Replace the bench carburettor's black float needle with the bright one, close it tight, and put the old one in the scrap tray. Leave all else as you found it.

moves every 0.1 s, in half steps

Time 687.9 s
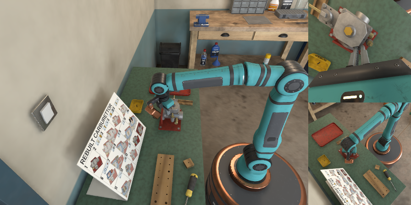C542 R513696444517598512560500420008

R502496500
R502494500
hold
R502494502
hold
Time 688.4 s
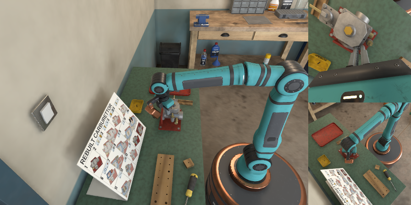C542 R513696444517598512560500420008

hold
R502496500
hold
hold
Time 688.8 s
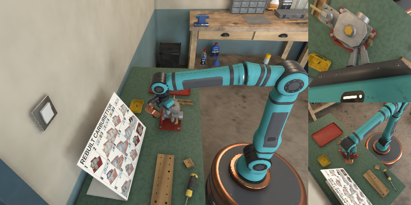C542 R513695444517598512560500420008

hold
hold
hold
hold
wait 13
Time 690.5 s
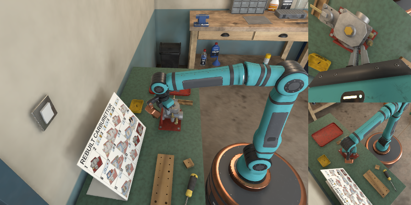C542 R513695444517598512560500420008

hold
hold
hold
hold
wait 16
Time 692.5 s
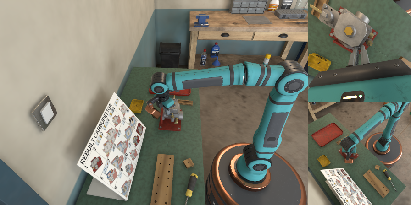C542 R513695444517598512560500420008

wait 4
R502498502
hold
R500496504
R500496504
R500496504
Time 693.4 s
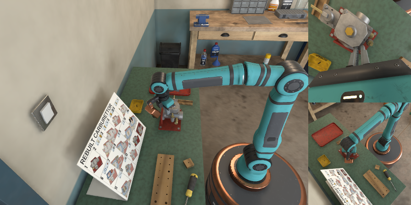C542 R513695445517598512560499420008

R498496504
hold
hold
hold
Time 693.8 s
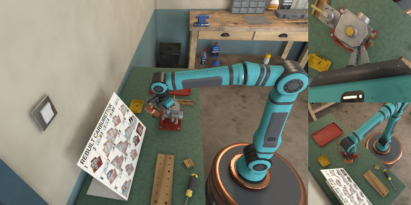C542 R513695445518598512560499420008

hold
hold
hold
hold
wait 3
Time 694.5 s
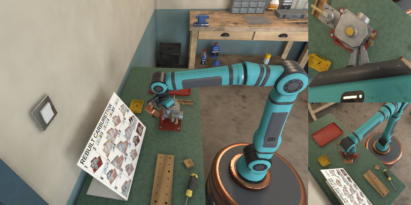C542 R513695445518598512560499420008

hold
hold
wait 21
R502498500
R504498498500498502506
